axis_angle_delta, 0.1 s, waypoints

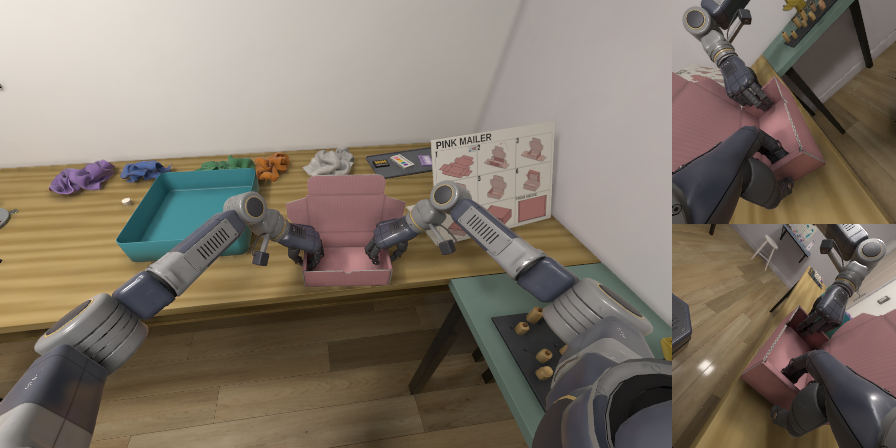R 551 -228 31, 13 0 -99, 11 99 2, 27, tips 14 26 124, 23 68 125, 7 69 125, -10 40 61, -22 38 59. L 572 -23 30, 11 -1 -99, 5 100 -1, 5, tips 12 -34 123, 23 -53 124, 6 -55 125, -10 -43 56, -22 -42 51. Base. Head -10 43. Camera 109 -14 604, 72 -13 -69, -18 -98 0

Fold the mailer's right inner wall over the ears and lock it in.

right position: -0.2 -0.2 -1.0; rotation: -0.28 0.95 0.10 1.6; gripper: 2.8; thumb: 0.0 0.0 0.0; index: 0.0 -0.1 0.0; middle: 0.0 0.0 0.0; ring: 0.0 0.0 1.2; little: 0.0 0.0 0.0
left position: 0.0 0.0 -0.8; rotation: 0.52 0.65 -0.56 1.3; gripper: 0.0; thumb: 0.4 -0.8 -0.2; index: 0.0 0.2 -0.1; middle: 0.0 0.5 -0.2; ring: 0.1 0.1 0.1; little: 0.1 0.1 0.1
base: 0.0 0.0 0.0
head: -0.9 0.2
